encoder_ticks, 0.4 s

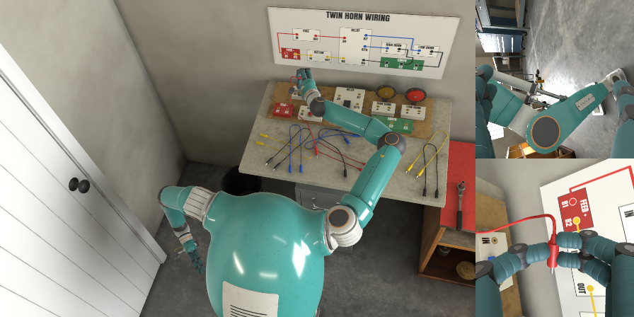R joints 118 51 -79 94 -154 38 -86, 725 43 1030, 83 51 -25, 36 -14 92, 5, tips 0 -13 130, 12 9 132, -12 9 131. L joints 46 56 -112 53 -20 69 -1, 23 370 455, -68 -63 -38, 24 29 -93, 126, tips 0 75 145, 12 -74 147, -12 -74 147. Torso joints 361. Base. Camera -509 -291 2340, 50 29 -82, 29 -94 -16
3387,2628,1154,3115,299,2485,1066,5,0,-13,130,12,9,132,-12,9,131,2568,2685,772,2653,1816,2837,2035,126,0,75,145,12,-74,147,-12,-74,147,361,0,0,2048

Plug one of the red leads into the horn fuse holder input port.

3346,2534,1154,2890,530,2283,1088,0,0,-7,127,12,2,128,-12,3,128,2568,2685,772,2652,1816,2838,2034,126,0,75,145,12,-74,147,-12,-74,147,361,0,0,2048
